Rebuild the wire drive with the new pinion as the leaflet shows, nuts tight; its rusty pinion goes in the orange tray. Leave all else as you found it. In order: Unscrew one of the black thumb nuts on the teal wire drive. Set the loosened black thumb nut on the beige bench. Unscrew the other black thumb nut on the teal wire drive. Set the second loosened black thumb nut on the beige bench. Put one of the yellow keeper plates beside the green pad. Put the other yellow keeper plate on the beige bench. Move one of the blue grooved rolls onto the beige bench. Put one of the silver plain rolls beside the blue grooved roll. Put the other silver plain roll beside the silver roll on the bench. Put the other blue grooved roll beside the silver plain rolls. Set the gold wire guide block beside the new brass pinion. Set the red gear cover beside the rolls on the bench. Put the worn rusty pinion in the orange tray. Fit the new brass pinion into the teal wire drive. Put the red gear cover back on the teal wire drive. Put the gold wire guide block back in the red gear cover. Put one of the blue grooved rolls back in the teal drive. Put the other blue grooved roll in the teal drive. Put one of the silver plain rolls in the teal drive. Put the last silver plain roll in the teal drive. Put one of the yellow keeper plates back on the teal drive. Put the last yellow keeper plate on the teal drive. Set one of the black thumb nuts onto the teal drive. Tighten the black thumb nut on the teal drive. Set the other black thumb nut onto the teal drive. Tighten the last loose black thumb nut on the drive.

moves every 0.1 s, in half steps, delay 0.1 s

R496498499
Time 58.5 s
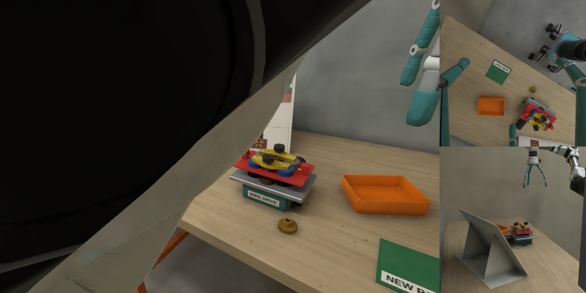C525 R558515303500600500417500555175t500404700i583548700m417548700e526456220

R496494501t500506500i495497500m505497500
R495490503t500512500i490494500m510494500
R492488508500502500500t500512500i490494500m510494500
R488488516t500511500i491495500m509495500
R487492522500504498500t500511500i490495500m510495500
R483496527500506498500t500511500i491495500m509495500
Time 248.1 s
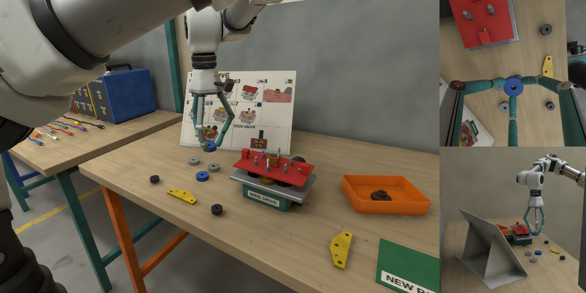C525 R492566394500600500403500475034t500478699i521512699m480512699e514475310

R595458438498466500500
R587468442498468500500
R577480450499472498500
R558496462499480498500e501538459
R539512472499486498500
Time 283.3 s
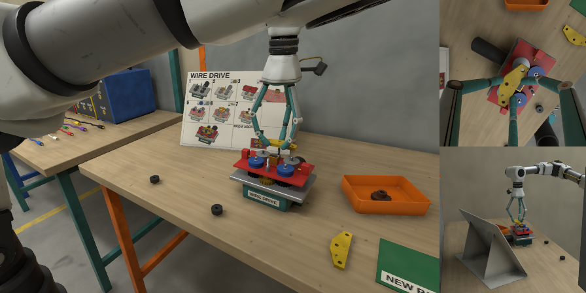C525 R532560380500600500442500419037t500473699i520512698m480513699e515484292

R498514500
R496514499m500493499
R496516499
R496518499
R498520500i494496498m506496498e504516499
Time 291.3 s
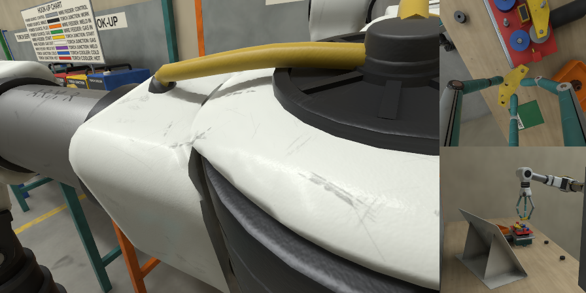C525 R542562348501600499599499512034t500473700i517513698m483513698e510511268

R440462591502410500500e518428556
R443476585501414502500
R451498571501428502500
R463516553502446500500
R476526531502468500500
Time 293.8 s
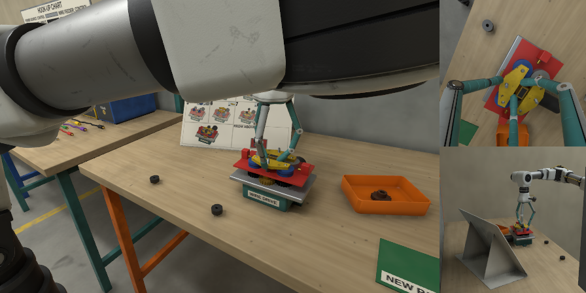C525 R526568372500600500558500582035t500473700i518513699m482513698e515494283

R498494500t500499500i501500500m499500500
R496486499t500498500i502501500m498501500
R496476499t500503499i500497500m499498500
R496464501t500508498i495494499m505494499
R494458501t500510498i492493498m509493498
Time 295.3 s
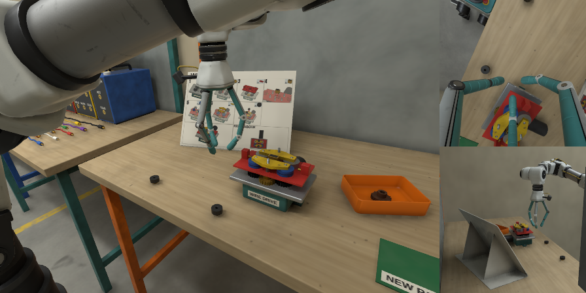C525 R493562382501600499558500582037t500475699i521512700m479512699e515482295

R383530534e500472578
R383532534
R386536533
R387540533
R392546530
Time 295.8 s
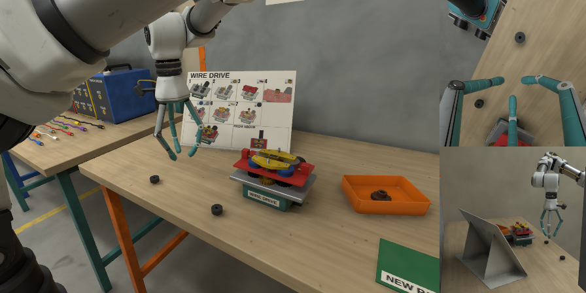C525 R467570389501600499558500582037t500475699i521512700m479512699e513472316

R401548530
R416550524e480500596
R434548518e484510578
R457542510e492516553
R476532505e497516530
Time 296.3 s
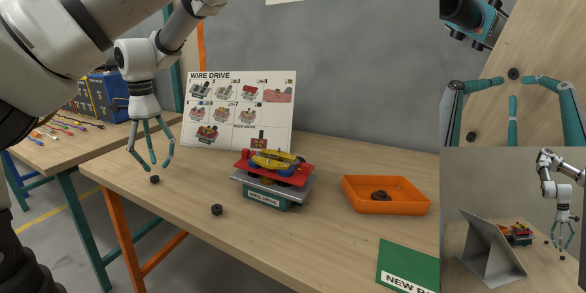C525 R448581395501600499558500582037t500475699i521512700m479512699e507467342

R487518501e504514511
hold
hold
hold
R498508500
R498518501
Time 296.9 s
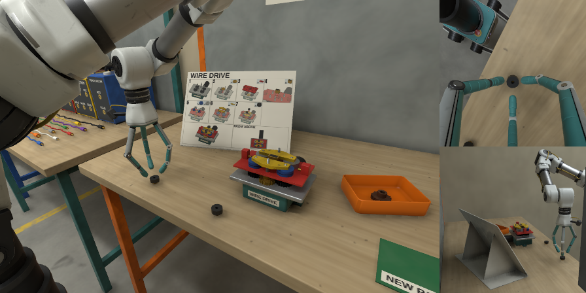C525 R446585395500600500558500582037t500475699i521512700m479512699e506469346

R498526501
R498528501
R498524500
R498520500t500503500i497499500m502499500
R498512500t500505500i495497500m504498500
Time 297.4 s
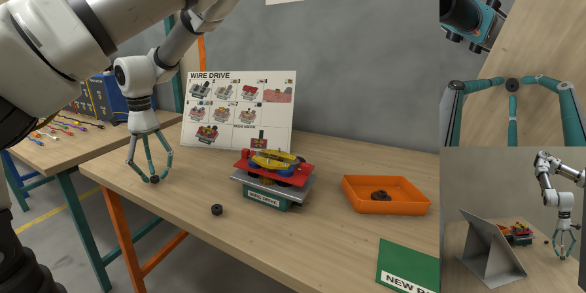C525 R446590396500600500558500582037t500475699i521512700m479512699e506471349

Rt500505500m504498500
Rt500505500i496497500m504498500
Rt500505500i496497500m504498500
Rt500501500i495497500m504497500
Rt500503498i495497498m504497498
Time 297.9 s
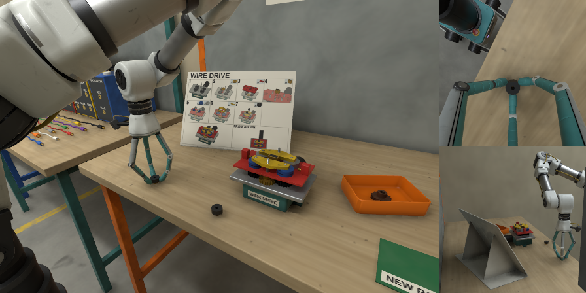C525 R446592396500600500558500582025t500482700i516509700m483510700e506472350

R498500500t500509497i489494496m511494496
Rt500514495i484491493m517491493
Rt500514496i483490493m518491494
hold
R496500499m517490493
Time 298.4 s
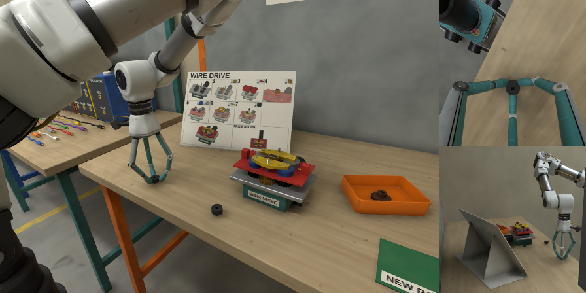C525 R446592396500600500558500582022t500483699i514509699m484509699e506472350

hold
hold
hold
R498488500
R500476498
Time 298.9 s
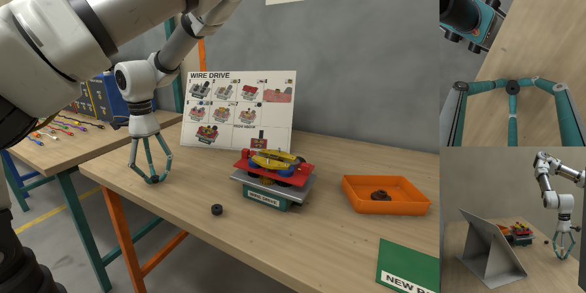C525 R446592396500600500558500582022t500483699i514509699m484509699e506472350

R514462493
R529454488
R554448480500498500500
R572442474500496500500
R590440468500496500500e533518366
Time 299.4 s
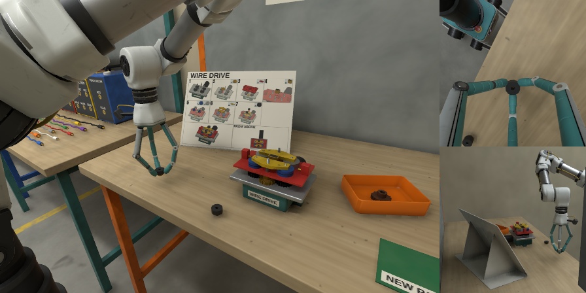C525 R453583393500600500557500582022t500483699i514509699m484509699e508470340

R599440464500496500500e527530365
R605442463499496498500e523536368
R606444461499496498500
R606448461499496498500
R605450463499494498500i484489493m517491494
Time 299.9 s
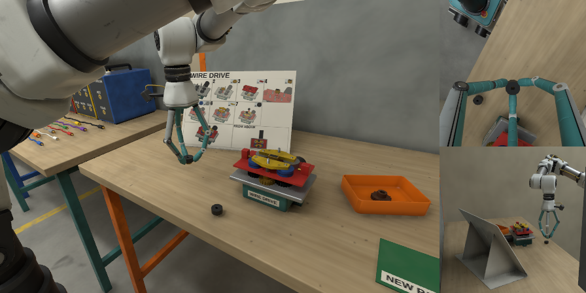C525 R477570385500600501555500584022t500483699i514509699m484509699e514475310

R608452461
R610454462499496498500
R610456460499496498500
R610460460498494500500e497546444
R605464463
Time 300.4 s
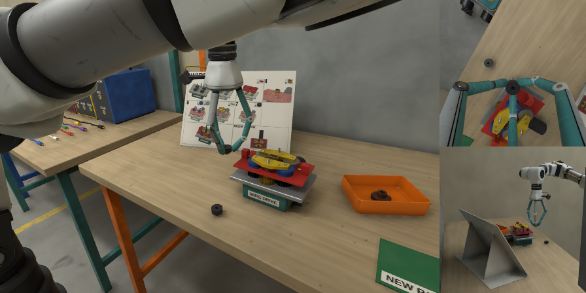C525 R503560377500600501551500586022t500483699i515508699m485509699e514485289

R600472466499496498500
R585484471
R565496476499498498500
R539510484499498498500
R518518492
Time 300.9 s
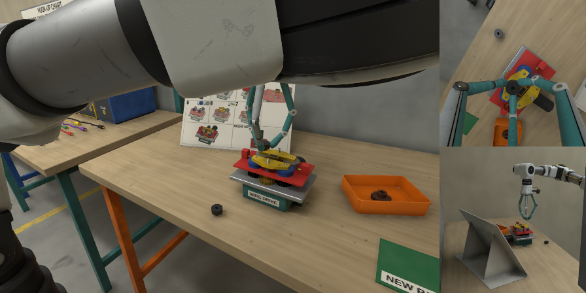C525 R523557370499600500549500587022t500483699i515508699m485509699e513491282

R505516497
hold
hold
hold
Ri483490493m516489494
hold
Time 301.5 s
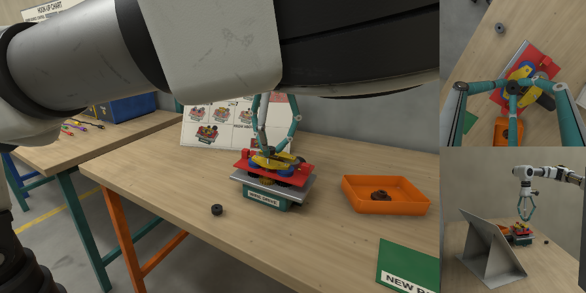C525 R525559369500600500548500587022t500483699i515508699m485509699e513493281

R496494499
R496494501
hold
hold
Ri484489493m517491494
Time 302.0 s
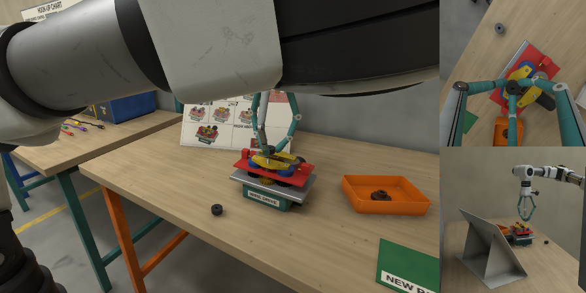C525 R525559369500600500548500587022t500483699i514509699m484509699e513492281

hold
hold
R497504497
R495512497
R495516497
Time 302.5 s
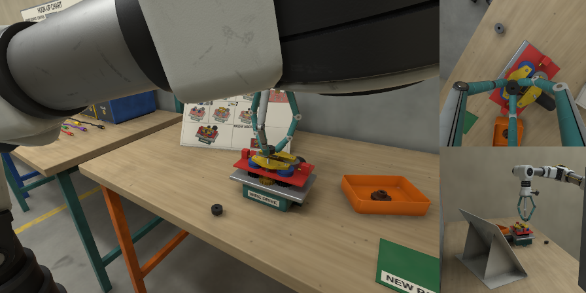C525 R525559369500600500549500587022t500483699i515508699m484509699e513493281

R496514499
R498512500
R498512500
R498508500
R496504499
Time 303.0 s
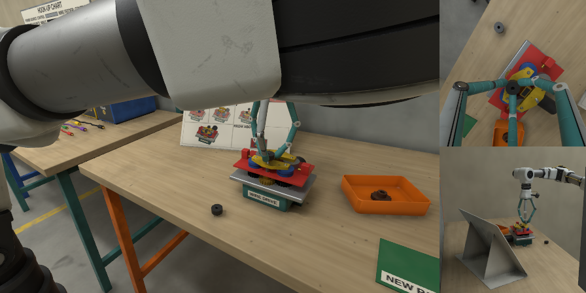C525 R525563369500600500549500587022t500483699i515508699m484509699e514494281

hold
hold
R498498500500550500500
R496498499500600500500e501508496
R496498499500632500500
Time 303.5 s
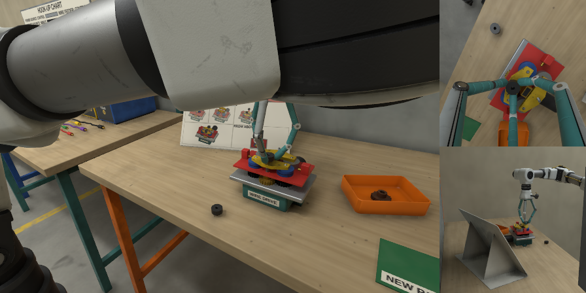C525 R525564369500600500562500578022t500483699i515508699m485510699e514494281

R496500501500640500500t500512497i481491493m515489494
R496500501500640500500
R498498501500642500500
R498500500500642498500e499506494
R498500500500642498500
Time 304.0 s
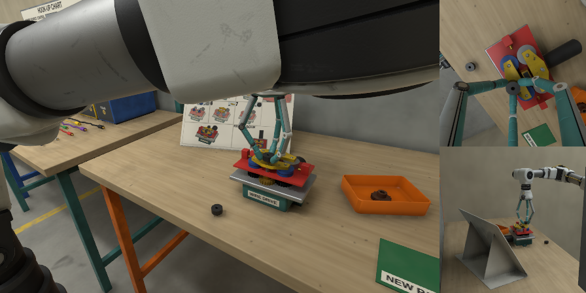C525 R524564369500600500598500480022t500483699i515509699m485510699e514493281

R496500499500642498500
R498498500500642500500
R498500500500640500500
R498500500502640500500e499504496
R496500499500642498500
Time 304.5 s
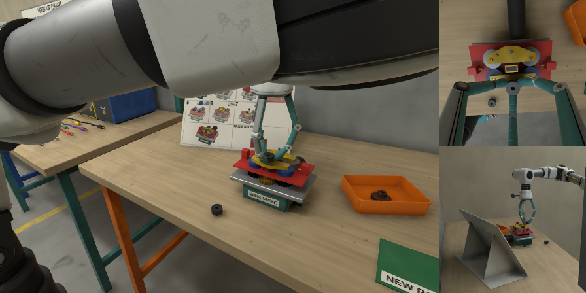C525 R525564369500600500526500403022t500483699i515508699m485509699e513492281

R496500499500642500500e500506498
R498500500500642500500
R498500500500642500500
R498500500500642500500e500502500
R496500499500642500500t500512496m516488493
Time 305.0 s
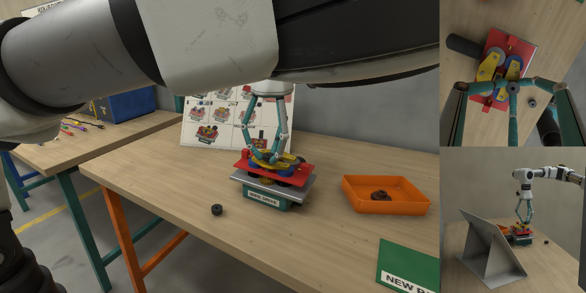C525 R525564369500600500424500435022t500483699i515508699m485509699e513491281

R496500499500642500500
R496500499500642500500
R498500500500642500500e499502496
R498500500500640500500
R498500500500640500500
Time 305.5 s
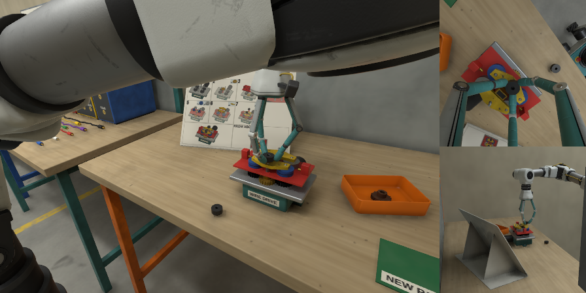C525 R525564369500600500408500540022t500483699i515508699m485509699e513490281

R498498500500642500500e500502500
R496500499500642500500
R496500499500632500500t500509498i486493495m512492496
R496500499500586500500t500503499i495497499m504497499
R498500500500528500500t500499500i501500500m499500500
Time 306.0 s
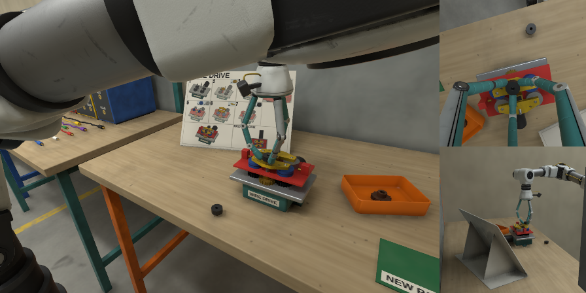C525 R525564369500600500490500600022t500483699i515509699m484509699e512489281

R498498500500458500500t500499500i501501500m499500500
R498498500500404500500t500498500i502501500m499501500
R498496501500374500500t500498500i502501500m498501500e504514501
R498496501500364498500t500497500i503501500m498502500
R498496500500364498500
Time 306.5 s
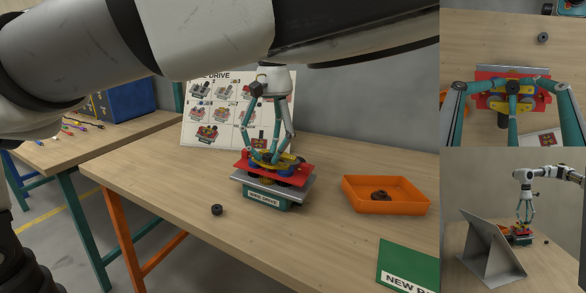C525 R525564369500600500443500582029t500479699i518510699m482510699e512489281

R496496499500362500500t500498500i502501500
R496496499500362500500
R496496501500364500500t500499500m499500500e502512499
R498496500500364498500
R498498500500364500500
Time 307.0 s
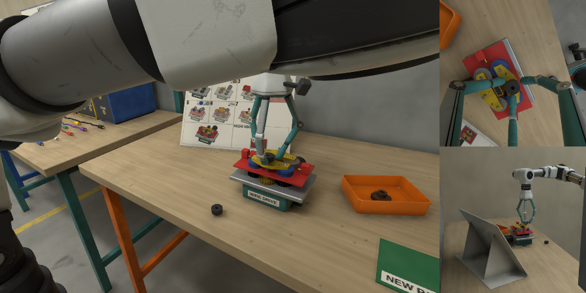C525 R525564369500600500401500489034t500477699i520511700m480511699e513491281

R496498499500362500500
R496498499500364500500
R496496499500364500500e502514499
R498496500500364500500
R498498500500362500500
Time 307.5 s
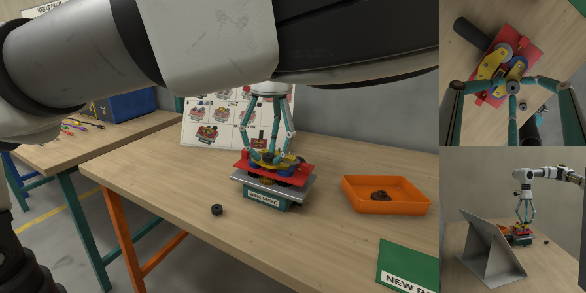C525 R525564369500600500463500407034t500477699i520511700m480511699e513492281

R498498500500362498500
R496498499500364498500
R496498499500364500500
R498498501500364500500e502512499
R498496501500362500500
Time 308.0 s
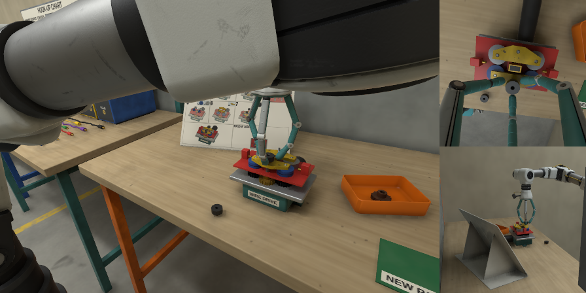C525 R525564369500600500564499423034t500477699i520511700m480511699e513492281

R498498500500362500500
R496496499500364500500
R496498499500364500500
R496496499500364500500t500502500i497499500m502499500e502512500
R496498499500362500500t500504500i496498500m504498500
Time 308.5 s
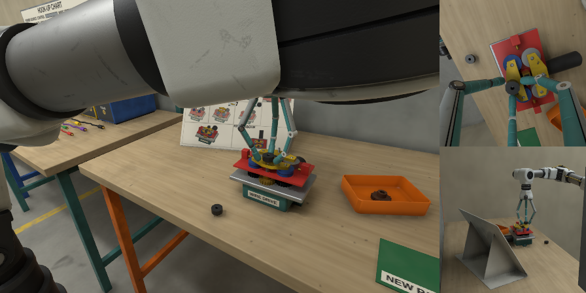C525 R525564369500600500598500521034t500477699i520511700m480511699e513493281

R498498500498372500500t500504500i496498500m504498500
R498498500498414500500t500504500i496497500m504498500
R496496499500468500500t500504500i496497500m504498500
R496496499500538500500t500501500i499499500m501500500
R496498499500594500500t500506498i493495497m508496497
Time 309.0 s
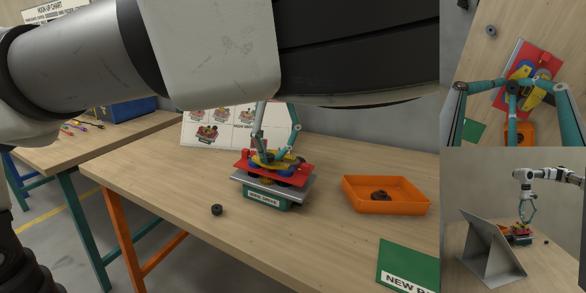C525 R525564369500600500564500577025t500481700i516510700m483509700e514494281

R498498500500626500500t500510496i486491494m514491494e500504498
R498498500500636500500t500513495i481491492m517488493
R498496500500636500500t500512496
R496496499500630498500i481493493
R496496499500590498500m515489494
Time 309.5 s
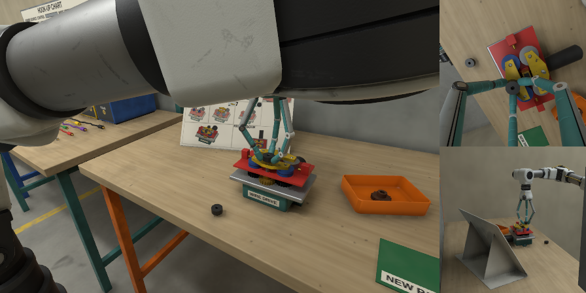C525 R525564369500600500600500490022t500482698i515508699m485509699e514493281

hold
R496496499500512500500
hold
hold
R498496500500548500500e501510496
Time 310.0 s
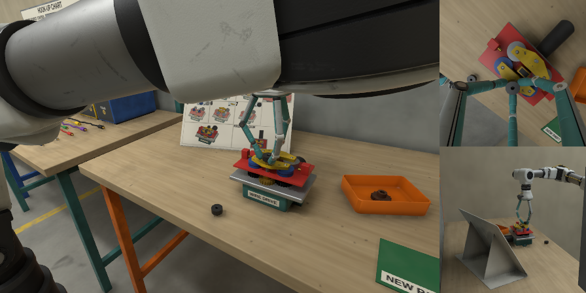C525 R525564369500600500592500462022t500483698i515508699m485509699e513493281

R498496500500596500500
R496496499500630500500
R496496499500636498500
R496496499500638498500i481494493m516488493e499502496
R496496499500638498500
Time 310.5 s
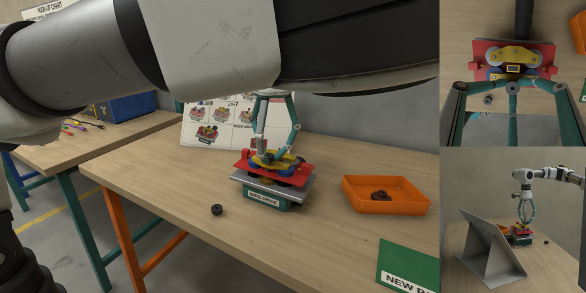C525 R525564369500600500537500407022t500482698i515508699m485509699e513492281

R496496499500638500500
R496496501500638500500e500502498
R496496501500638500500
R496496499500638500500
R498496500500636498500
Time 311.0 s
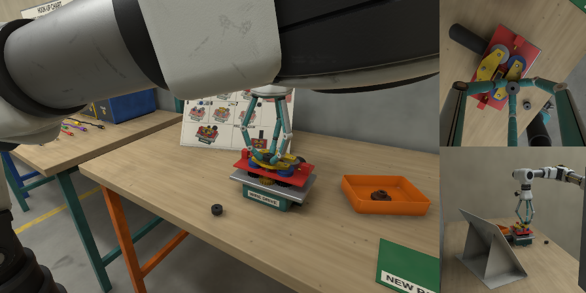C525 R525564369500600500435500424022t500483698i514509699m485508699e513492281

R498496501500636498500
R496496501500638500500e500502500
R496496501500638500500t500509498i485493495m514491495
R498496501500638500500t500511497i483492494m516490494
R498496501500638500500m517489493
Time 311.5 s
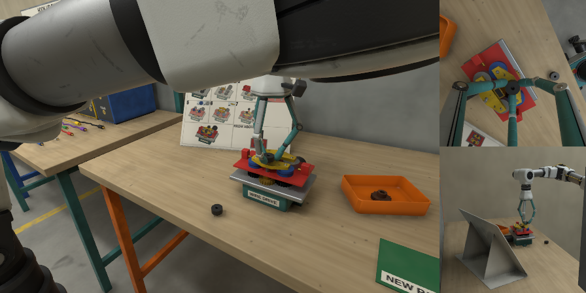C525 R525564369500600500402500522022t500483699i514509699m484508699e513491281

R498496500500638498500i482493493e500502500
R498498500500638498500
R498498500500638500500
R498496500500628500500t500509497i486495495m512491495
R498496500500584500500t500503499i495498499m504497499
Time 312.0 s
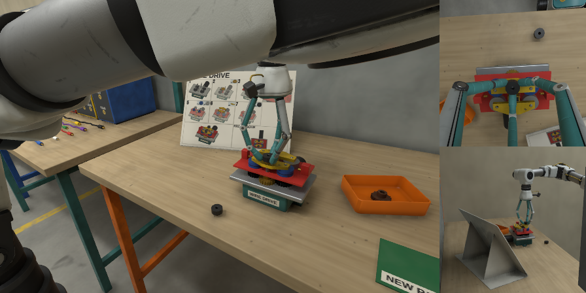C525 R525564369500600500473500596022t500482699i514509699m485508699e513489281

R498496500500526500500t500499500i501500500m500501500
R498498500500456500500t500499500i501501500m499501500
R498498500500404500500t500498500i501501500m498501500e503518495
R496498499500374500500t500498500i501501500m498501500
R496498499500366500500t500498500i502501500m498501500
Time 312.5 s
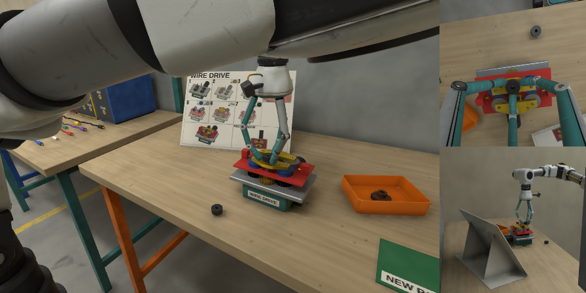C525 R525564369500600500462500592028t500480699i517511700m483510699e512489281

R496496499500364500500
R496496499500364500500t500499500i502501500m498501500
R498498500500364500500t500499500i502500500e503516497
R498498500500364500500
R498498500500362500500t500499501i501500500
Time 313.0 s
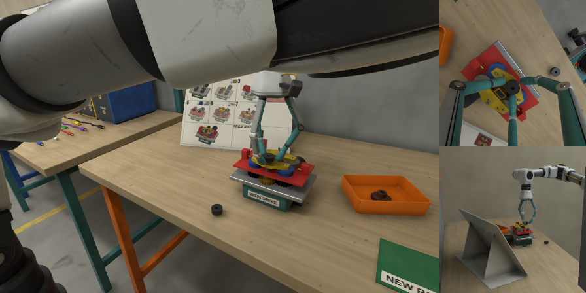C525 R525564369500600500401500511033t500478699i520512700m480511699e513490281

R496496499500362500500
R496496499500362500500t500499500
R496496501500364500500e503516497
R496498501500364500500
R498498500500364500500
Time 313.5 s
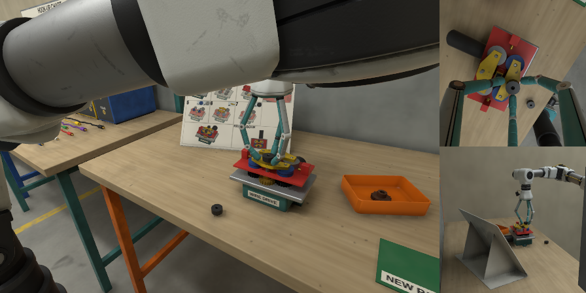C525 R525564369500600500444500417034t500476699i520512700m480512699e513492281

R498498500500364500500
R498496500502364500500
R496496499502362500500
R498496500500362500500
R496498499500362498500e502512500
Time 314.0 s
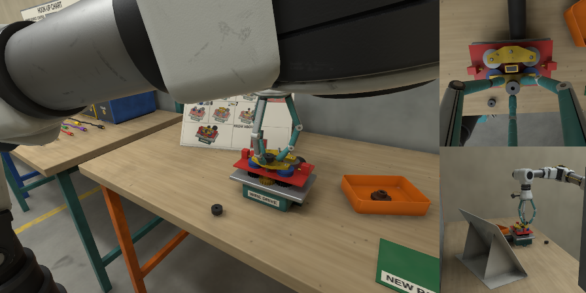C525 R525564369500600500547500412034t500476699i520512700m480512699e513493281

R498498500500364500500
R496498499500364500500
R498496500500364500500
R496496501500364500500
R496496499500364500500t500502500i497499500m502499500e502512500
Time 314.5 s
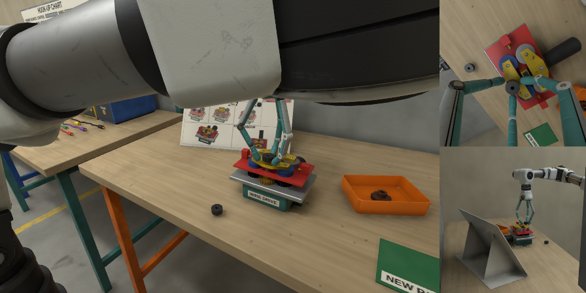C525 R525564369500600500600500499034t500476699i520512700m480512699e513494281

R496498499500362500500t500504500i495497500m504498500
R498498500500370500500t500504500m504498500
R498498500500414500500t500504500i495497500m504498500
R496496499500468500500t500504500i500499500m504498500
R496496499500540500500t500499500m501500500
